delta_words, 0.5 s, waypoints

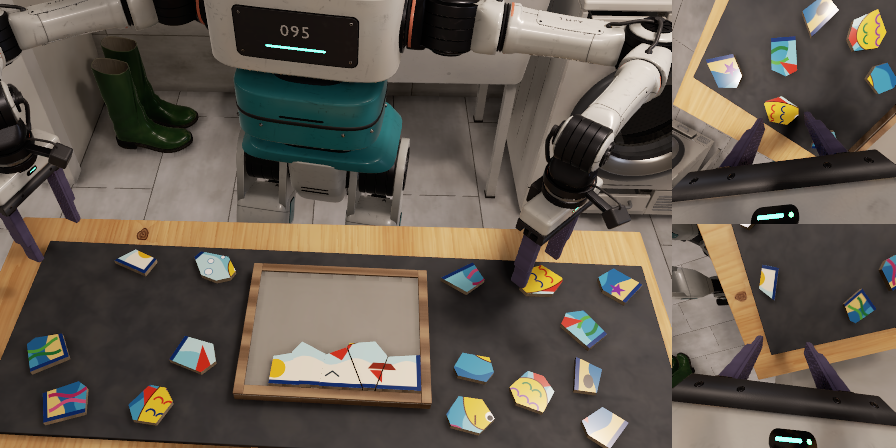R -449 832 683, 0 100 0, -43 0 -90, 77. L 317 862 645, 0 100 0, -75 -1 -66, 75. Base. Camera 916, 0 76 65, 100 0 0

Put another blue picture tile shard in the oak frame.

R right 0 L down 27 tipaway 0 B500500500
